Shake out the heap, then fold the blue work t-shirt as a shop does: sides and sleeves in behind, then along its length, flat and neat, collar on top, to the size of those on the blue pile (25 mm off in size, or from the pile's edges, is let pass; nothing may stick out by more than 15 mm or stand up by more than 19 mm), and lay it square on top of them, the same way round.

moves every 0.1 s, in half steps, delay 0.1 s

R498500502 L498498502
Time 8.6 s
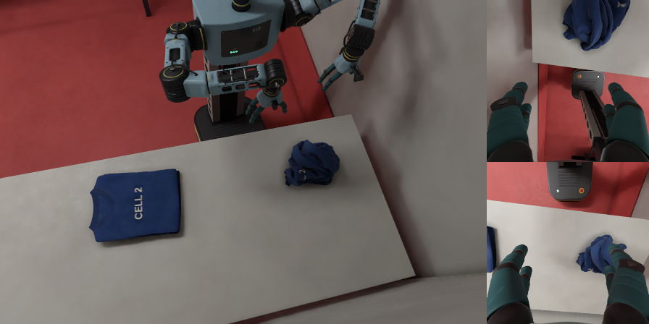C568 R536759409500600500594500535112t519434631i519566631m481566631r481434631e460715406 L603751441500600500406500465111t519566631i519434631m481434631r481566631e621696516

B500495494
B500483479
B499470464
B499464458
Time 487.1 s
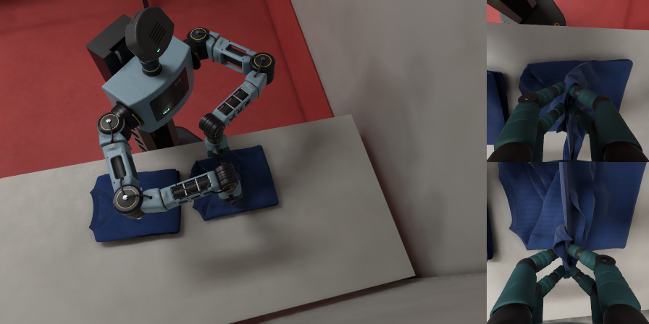C568 R505799341508600503597491524000t518490631i519506631m481507632r481491631e427752320 L492800386508600503597491524000t518502630i519491632m481491632r481507632e531747447

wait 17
R498500502 L498500502
R490510499500500498500 L490510499500500498500
R480520497500500496500 L480520499500500496500
R472528494501500492500 L472528496500500494500
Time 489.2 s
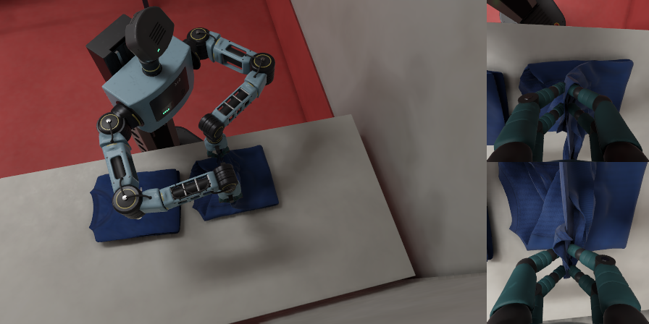C568 R505800340509600503597491524000t518490631i519506631m481507632r481491631e426753320 L492800386509600503597491524000t518502630i519491632m481491632r481507632e531747447

R470532494503498492500 L468532494501500492500
R468534494503498492500 L468534494501498492500
R468534494503498492500 L468534496501498492500
R468534492501500492500 L470534496501498492500
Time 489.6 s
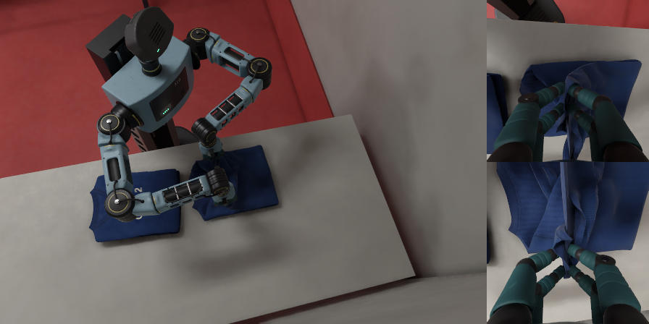C568 R500805339513599504596487524000t518490631i519506631m481507632r481491631e420755318 L487806385513599504596487524000t518502630i519491632m481491632r481507633e528748443

R470534494501500492500 L470534496501500492500
R472532494503500492500 L472532496501500492500
R474532496503500492500 L474532496501500492500
R476530496503500492500 L476530496503500490500
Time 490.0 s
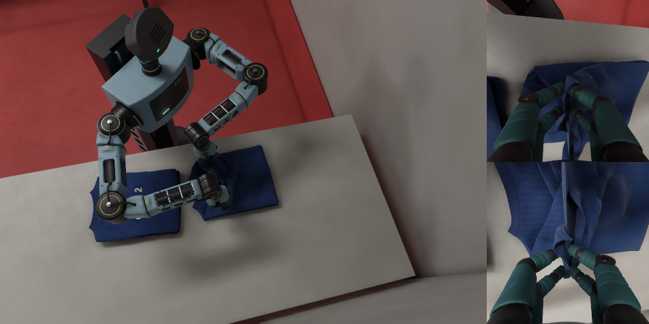C568 R496811338517598504595482524000t518490630i519506631m481507632r481491631e413758317 L483811384517598504595482525000t518502630i519491632m481491632r481507633e525750438

R478530497503500492500 L476530496503500490500
R478530495503500490500 L478530497503500490500
R478530495503500490500 L478530497501500490500
R478530497503500490500 L478530499501500492500
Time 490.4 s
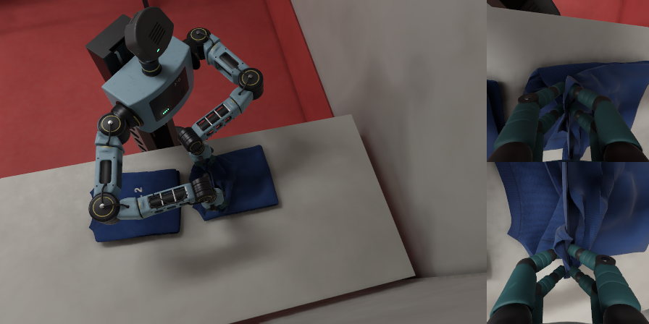C568 R492816337522597506594477524000t518490630i519506631m481507632r481491631e406760316 L479816383522597506594477524000t518502630i519491632m481491632r481507633e521751433

R480528497503500492500 L480530499501500492500
R486520499 L486522499500500494500
R492512499500500496500
hold
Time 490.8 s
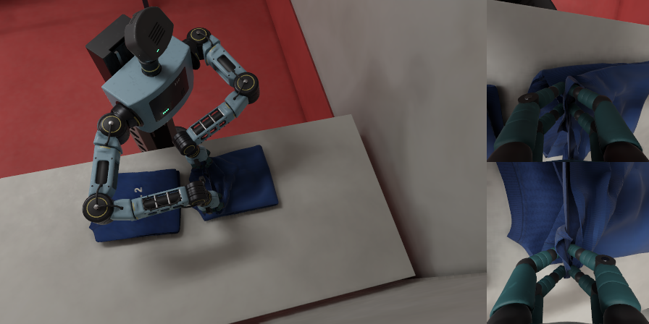C568 R490820336526596507593473524000t518490630i519506631m481507632r481491631e401762316 L477820382526596507593473524000t518502630i519491632m481491632r481507633e517753430

hold
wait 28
R496506502 L496506504
R492514501 L492512503
R488520499 L488518503
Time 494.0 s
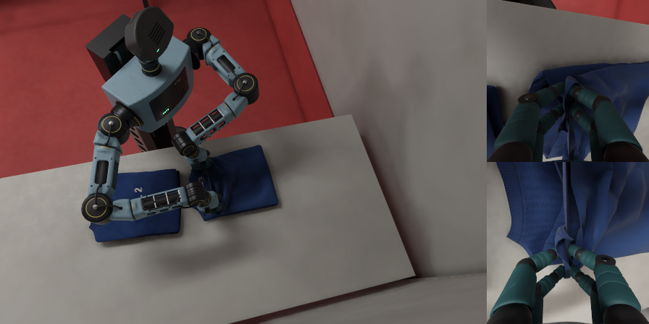C568 R489821336527596507593472524000t518490630i519506631m481507632r481491631e400762316 L476821382527596507593473524000t518502630i519491632m481491632r481507633e517753429

R488522499 L488522503
R488524499 L488522503
R488524499 L488520503
L490514503
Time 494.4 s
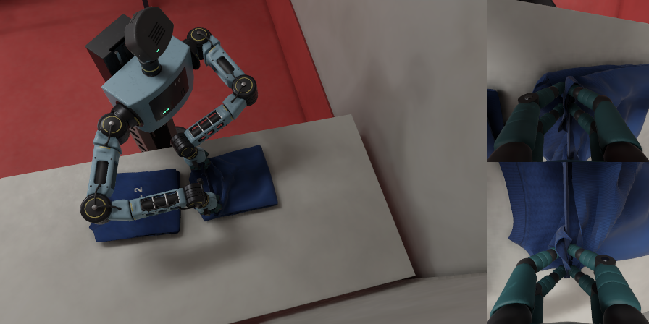C568 R488824335527596507593472524000t518490630i519506631m481507632r481491631e398763317 L475824382527596507593472524000t518502630i519491632m481491632r481507633e516755428

R494508500
hold
hold
L500500502
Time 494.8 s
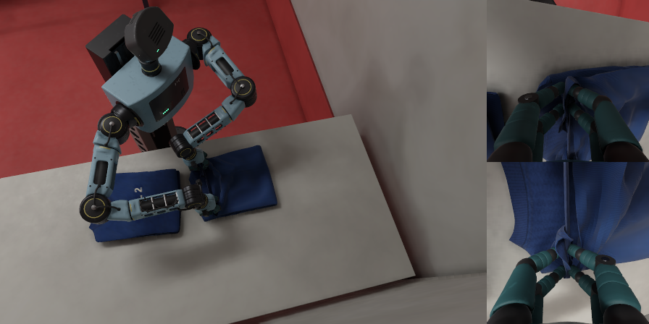C568 R487827335527596507593472524000t518490630i519506631m481507632r481491631e397763317 L473826382527596507593472524000t518502630i519491632m481491632r481507633e515756428

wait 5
Rt500519489i500471479m500469478r500530480 Lt500482489i500532479m500533478r500467477
Rt500505496i500490492m500489491r500512492 Lt500499497i500513492m500513492r500488491
Rt500492500i500511499m500510498r500492499 Lt500516500i500492498m500493498r500509497
Rt500488501i500516500m500515499r500487500 Lt500519501i500487499m500487499r500515498
Rt500487502i500517501m500516500r500485501 Lt501519501i500484500m500485500r500517499
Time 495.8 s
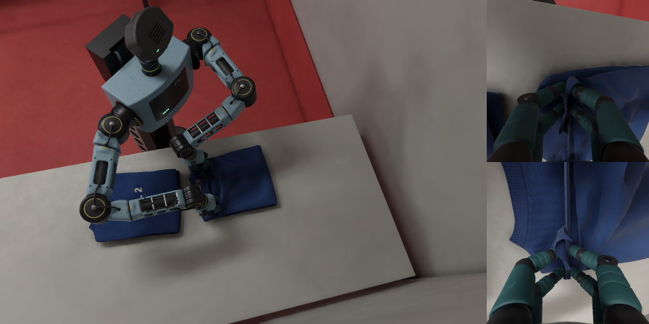C568 R487827335527596507593472524003t518489629i519508630m481509630r481490630e397763317 L473826382527596507593473524000t518507629i519491630m481491631r481509631e515756428

Rt500493501i500510501m500510501r500491501 Lt500509501i500490501m500490501r500511501
Rt500498501i500503501m500503501r500497501 Lt500502501i500496501m500496501r500504501
Rt500501500
Rt500504499i500495499m500495499r500505499 Lt500495498i500508498m500508498r500493498
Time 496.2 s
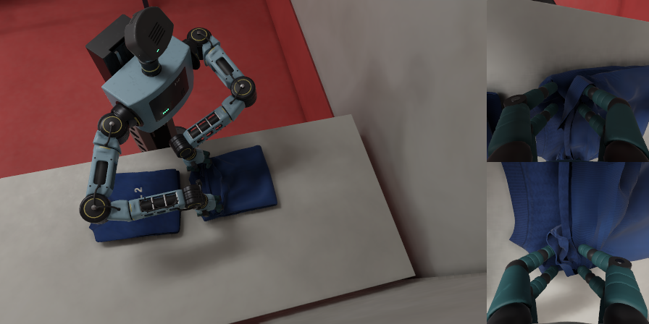C568 R487827335527596507593472524030t518477631i519523631m481523631r481477631e397763317 L473826382527596507593472524030t518523631i519477631m481477631r481523631e515756428

Rt500507498i500489497m500490497r500511497 Lt500490497i500515495m500516495r500485496
Ri500491498m500492498r500509498 Lt500492497i500513496m500513496r500488496
Rt500503499i500496499m500496499r500504499 Lt500497500i500505499m500505499r500495499
Rt500501501m500500501 Li500499501r500501501
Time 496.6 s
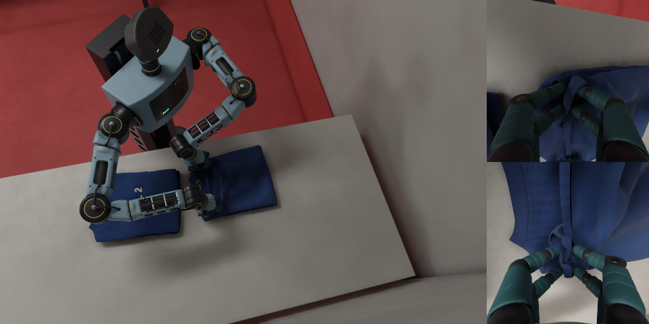C568 R487827335527596507593472524015t518483630i519514629m481515629r481486629e397763317 L473826382527596507593472524009t518515629i519489628m481490628r481512628e515756428

Rt500500501i500502501r500498501 Lt500502501i500497502m500497502r500503502
Rt500499501m500502501 Lt500501501i500497502r500503502
Lt500501501m500497502
Li500498501r500502501
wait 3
Ri500501501r500499501
L500500504
Lm500499500
hold
hold
R492500501497500508500 L494498500499502508500
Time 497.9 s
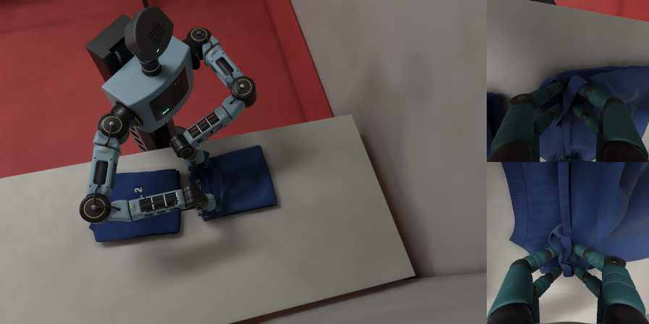C568 R487827335527596507593472524018t518483631i519516631m481517630r481483631e397763317 L473826382527596507593472524015t518517631i519486630m481485631r481515630e515756428

R484500499495500516500 L486498497497504516500r500501500
R478498497493500522500 L480498497497506522500
R476498496492500524500 L476498496494506524500
R474496496494500524500 L474496496494506524500
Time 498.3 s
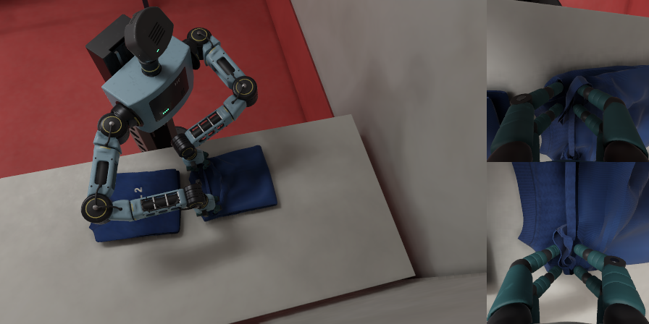C568 R484827334519598505595480524018t518483631i519516631m481517630r481483631e399763317 L471826382519598505595480522015t518517631i519485630m481485631r481516630e516757429

R474494496495500522500 L474494496495506522500
R476490496495500520500e518490499 L476490496497506520500
R478482497495500520500t500495501i500506500m500505501r500495500e518488499 L480482497497506518500
R484470499495500516500e516486499 L484472497497506514500t500505501i500492501m500493501r500506501
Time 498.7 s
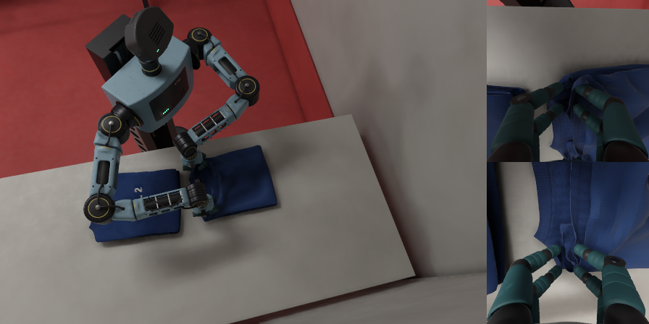C568 R480826333508600502597492525018t518483631i519517631m481517630r481483631e401762316 L467825380508600502598492520015t518517631i519485630m481485631r481516630e518759431

R490458501497500512500t500496500e514484499 L490462499497504512500
R498446504497500508500i500502500e516484499 L498450502497504510500t500504500m500494500
R510438507498500506500e520480497 L510442505
R525432512m500501500 L524434506498502504500i500499500r500501500
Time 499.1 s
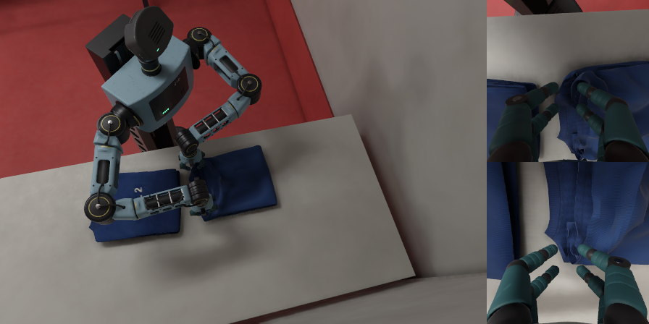C568 R479820333502600500597498525028t518478631i519522631m481521631r481478631e403760316 L466819380501600501598499517026t518521631i519478631m481479631r481521631e520758432

R539428517 L538432508
R553426521 L551428511
R563426524500500502500 L559428512
R568426526 L563426514
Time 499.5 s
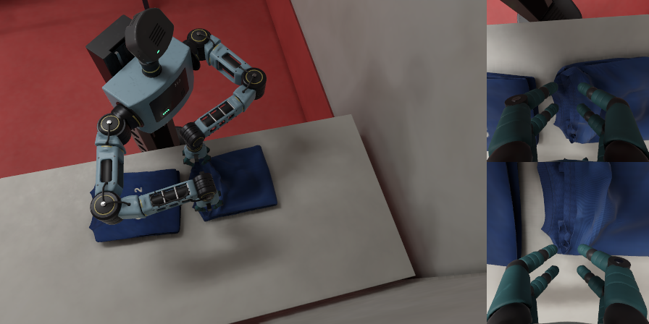C568 R485809335500600500597500525028t518478631i519522631m481522631r481478631e409757316 L472808381500600500599500517027t518522631i519478631m481478631r481522631e523754436

R566428526 L561430514
R549448521 L545448511
R527470514
hold
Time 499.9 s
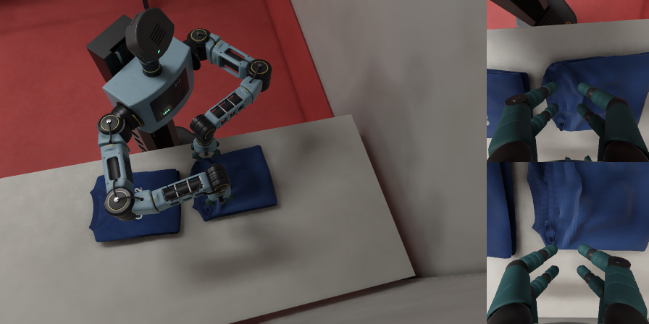C568 R495799338499600500597501525028t518478631i519522631m481522631r481478631e421753318 L481798383500600500599500516027t518522631i519478631m481478631r481522631e528750442

L502496502
hold
hold
R512518507500498500500t500494500i500506500m500506500r500494500 L516518503t500506500i500494500m500494500r500506500
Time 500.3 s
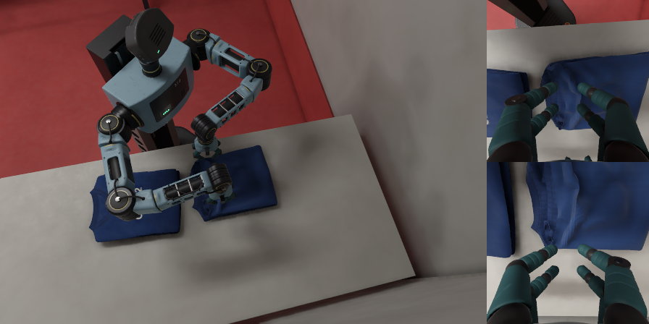C568 R495798339500600500597500525028t518478631i519522631m481522631r481478631e422752319 L481798383500600500599500517027t518522631i519478631m481478631r481522631e528749443

R521536509500496500500t500488500i500512500m500512500r500488500 L530538506t500512500i500488500m500488500r500512500
R531552512 L542554507500498500500t500511500
R533558512500496500500 L546560507
R533560512500496498500 L544560507
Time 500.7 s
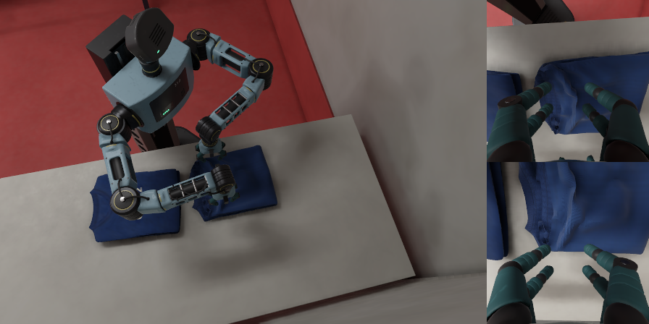C568 R499803340499600500596501526049t518467631i519532631m481532631r481468631e425754319 L486803383500600500599500517048t518533631i519468631m481468631r481532631e530751445

R527558512500496498500 L538560506500498500500
R521558509500496498500 L530558506
R516556507 L522556505
R510552505 L514552505
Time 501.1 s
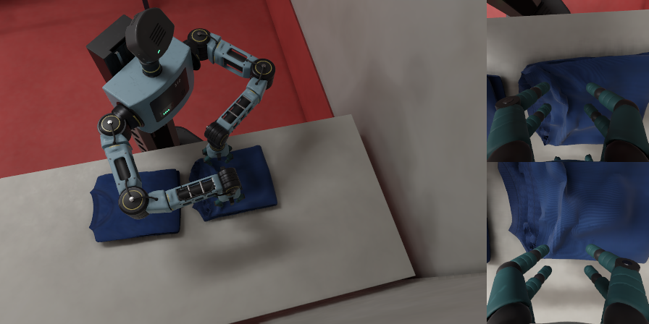C568 R503813341500600500596500528052t518466631i519534631m481534631r481467631e429758321 L492813383500600501598500518051t518534631i519466631m481466631r481534631e532756448

R504548502 L506548502
R496542502 L496542502
R490538499 L490536499
R484532499 L484530497
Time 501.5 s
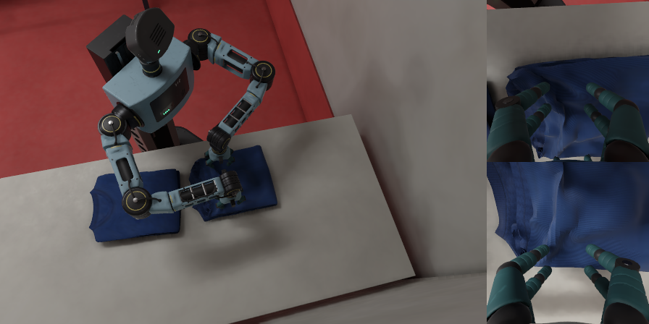C568 R504821341500600500596500529052t518466631i519534631m481534631r481467631e430762322 L493821384500600501598500518051t518534631i519466631m481466631r481534631e532760449

R480524497e486506495 L480524497
R476518496500498498500e480502493 L476516496
R474512494500496498500e475496490 L472510498498502498500
R470506494500494496500e473500490 L470506498500504496500
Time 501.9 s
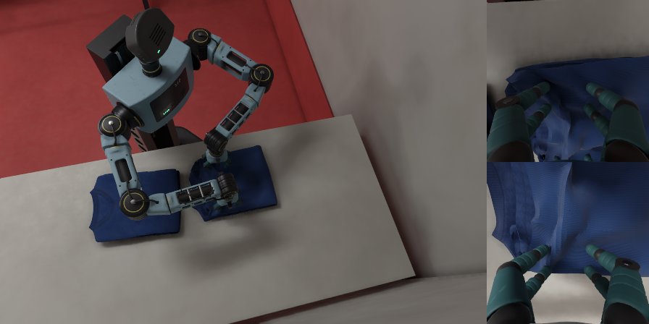C568 R501825340501600500596499529052t518466631i519534631m481534631r481467631e427763321 L490824383500600501598500518051t518534631i519466631m481466631r481534631e531762447

R468502492500494496500 L468504498500506496500
R468500492500492496500 L468500496500506496500
R468500492500492496500 L468500496500506496500
R468500492500492498500 L468500498
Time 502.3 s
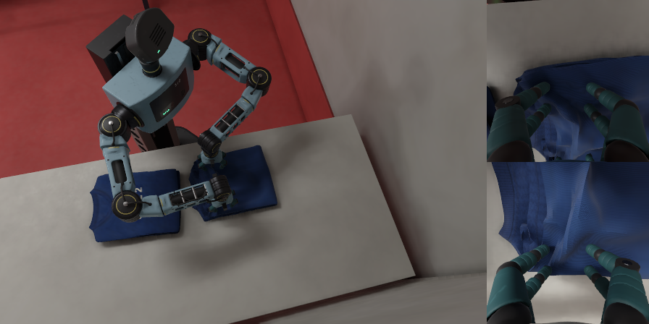C568 R496825339503600500594497533052t518466631i519534631m481534631r481467631e422763319 L485825382502600501599498515051t518534631i519466631m481466631r481534631e529762443

R468500492500492498500 L468500498500504496500
R470500494500492498500 L468500498500504496500
R470500492500492496500 L466498498500506496500
R468500492500492496500 L466498498502506498500
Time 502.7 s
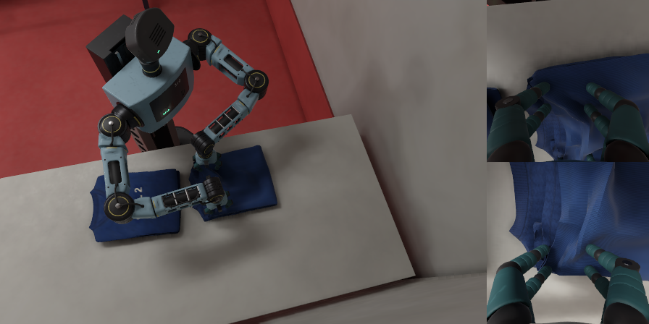C568 R492826337505600501593495537052t518466631i519534631m481534631r481467631e416763318 L480825381505600501599495513051t518534631i519466631m481466631r481534631e526762440

R468498492500492496500 L466498498502506498500
R468498492500492498500 L468498500500506498500
R470498492500490498500 L468498500500506498500
R470498492500490498500 L468498500500506498500
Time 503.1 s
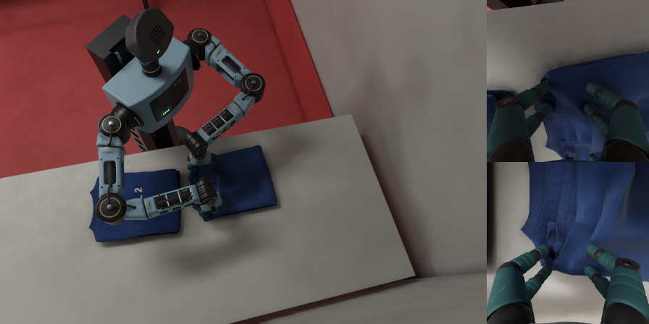C568 R487826336507600501591493541052t518466631i519534631m481534631r481467631e410763317 L475825381506600502599494509051t518534631i519466631m481466631r481534631e523762436

R468498494500490498500 L468498498500506496500
R468498492500492498500 L468498498500506496500
R470498494500492498500 L468498500500506496500
R478498495500494498500
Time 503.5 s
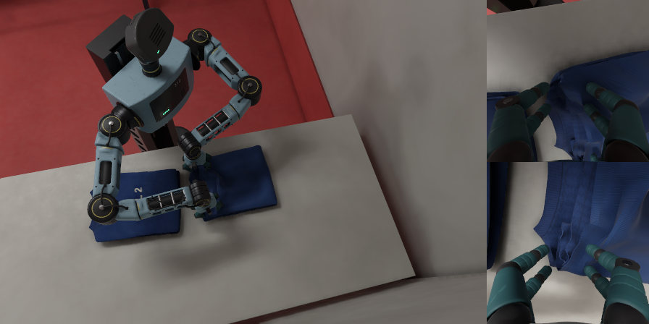C568 R482826334508600502589492546052t518466631i519534631m481534631r481467631e404762316 L470825380508600502599492506051t518534631i519466631m481466631r481534631e520762433

L488500501
L494500502500502500500
L498500502
hold
